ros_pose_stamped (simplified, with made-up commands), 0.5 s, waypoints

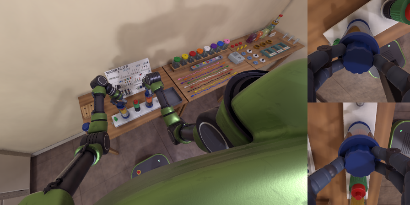R 593 -237 249, 0 0 -100, -99 -12 0, 35, tips 0 -26 144, 12 26 146, -12 26 146. L 590 -2 251, 1 0 -100, -60 -80 0, 36, tips 0 27 145, 12 -26 146, -12 -26 146. Base. Camera 96 -32 1009, 45 -23 -87, -45 -89 0
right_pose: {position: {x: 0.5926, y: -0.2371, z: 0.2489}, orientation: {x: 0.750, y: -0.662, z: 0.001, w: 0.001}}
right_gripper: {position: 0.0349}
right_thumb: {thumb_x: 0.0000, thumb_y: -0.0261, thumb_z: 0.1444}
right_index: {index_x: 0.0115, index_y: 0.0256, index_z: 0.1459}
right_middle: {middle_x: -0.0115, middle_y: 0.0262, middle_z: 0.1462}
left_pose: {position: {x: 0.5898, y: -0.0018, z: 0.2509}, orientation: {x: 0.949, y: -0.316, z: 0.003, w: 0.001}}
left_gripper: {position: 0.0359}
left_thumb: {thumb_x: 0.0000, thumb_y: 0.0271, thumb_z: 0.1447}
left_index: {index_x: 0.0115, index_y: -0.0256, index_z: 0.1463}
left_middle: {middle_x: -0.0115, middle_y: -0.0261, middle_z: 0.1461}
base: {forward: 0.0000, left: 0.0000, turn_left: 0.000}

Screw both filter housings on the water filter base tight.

right_pose: {position: {x: 0.5926, y: -0.2371, z: 0.2509}, orientation: {x: 0.849, y: -0.529, z: 0.001, w: 0.001}}
right_gripper: {position: 0.0393}
right_thumb: {thumb_x: 0.0000, thumb_y: -0.0277, thumb_z: 0.1444}
right_index: {index_x: 0.0115, index_y: 0.0274, index_z: 0.1460}
right_middle: {middle_x: -0.0115, middle_y: 0.0280, middle_z: 0.1463}
left_pose: {position: {x: 0.5884, y: -0.0018, z: 0.2518}, orientation: {x: 0.987, y: -0.158, z: 0.001, w: 0.000}}
left_gripper: {position: 0.0404}
left_thumb: {thumb_x: 0.0000, thumb_y: 0.0297, thumb_z: 0.1450}
left_index: {index_x: 0.0115, index_y: -0.0274, index_z: 0.1464}
left_middle: {middle_x: -0.0115, middle_y: -0.0280, middle_z: 0.1462}
base: {forward: 0.0005, left: -0.0002, turn_left: 0.000}
